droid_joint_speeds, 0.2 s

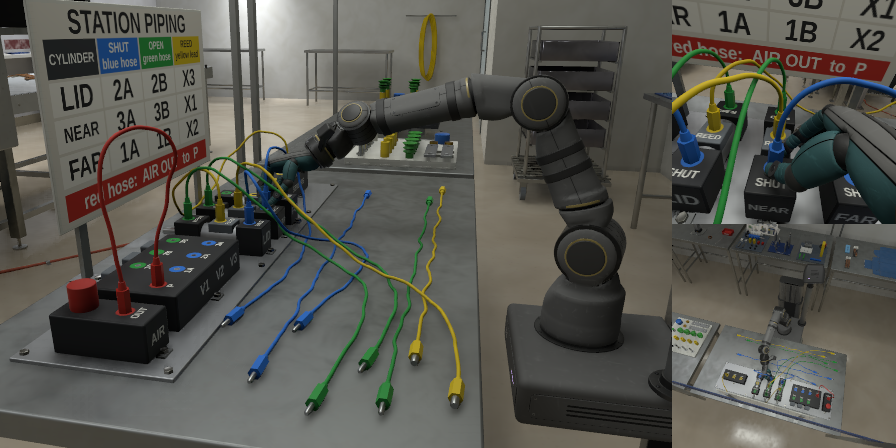R joints 18 17 13 88 40 30 -4, 621 35 64, 24 59 -77, 95 -30 6, 1, tips 13 31 104, 13 50 105, 6 38 53. Torso joints 349. Base. Camera 293 1011 357, 19 -93 -31, -98 -20 0

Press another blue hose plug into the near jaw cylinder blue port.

[0.00, 0.00, 0.00, 0.00, 0.00, 0.00, 0.00, 1.00, -0.001, -0.140, 0.071, -0.033, 0.148, 0.085, 0.000, 0.000, 0.000, 0.000, 0.000, 0.000, 0.00]
